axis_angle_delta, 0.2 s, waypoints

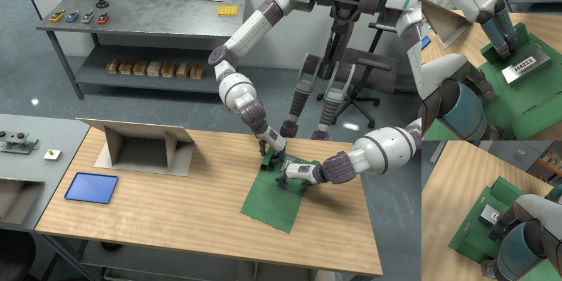R 626 -81 39, 1 -11 -99, 0 99 -11, 27, tips 22 35 153, 30 83 154, 6 83 154. L 718 59 23, 0 0 -100, 0 100 0, 49, tips 22 -23 153, 30 -93 154, 6 -93 154. Base. Camera 1416 72 1042, -57 -32 -76, -46 89 -3

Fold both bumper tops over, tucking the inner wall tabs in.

right position: 0.1 0.0 -0.1; rotation: -0.53 0.84 -0.11 0.1; gripper: 2.7; thumb: 0.0 0.3 -0.1; index: 0.0 -0.1 -0.1; middle: 0.0 0.0 0.0
left position: -0.1 0.1 -0.9; rotation: 0.11 0.12 0.99 0.1; gripper: 5.5; thumb: 0.1 0.4 0.0; index: 0.0 -0.3 0.1
